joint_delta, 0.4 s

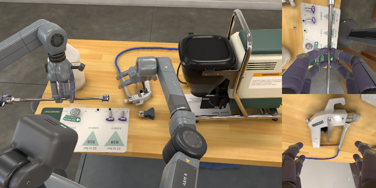R joints 73 -2 -71 34 -110 51 82, 856 178 83, 45 38 -81, -65 76 0, 151, tips 22 -88 176, 22 88 176, -22 87 176, -22 -88 176. L joints 86 73 -78 100 -82 105 -128, 516 325 230, -17 -7 -98, -90 -40 18, 3, tips 22 11 175, 22 -11 175, -22 -12 175, -22 10 175. Torso joints 763. Camera -63 -275 1090, 61 29 -74, 40 -91 -2

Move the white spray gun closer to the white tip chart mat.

R477486501466505471468494t500507502i500490503m500489503r500510503 L502498500500498504502497t500470483i500543472m500543471r500459472
